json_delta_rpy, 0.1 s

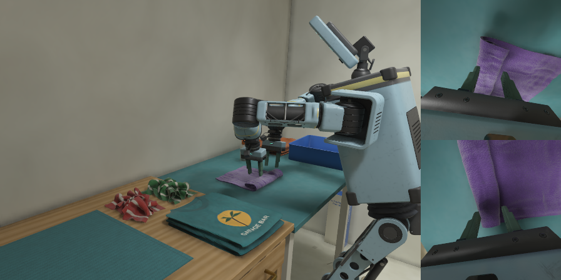R 467 -63 873, -4 19 -98, 100 -1 -4, 48. L 464 103 875, -4 -19 -98, 100 1 -5, 48. Base. Camera -267 1374 1381, 60 -76 -24, -78 -62 2

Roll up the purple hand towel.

{"right": {"position": {"x": -4.8, "y": -0.7, "z": -1.7}, "rotation": {"roll": -0.1, "pitch": -3.2, "yaw": 0.0}, "grip": 0.47}, "left": {"position": {"x": -5.5, "y": 0.7, "z": -2.4}, "rotation": {"roll": -0.1, "pitch": -3.2, "yaw": 0.0}, "grip": 0.47}}
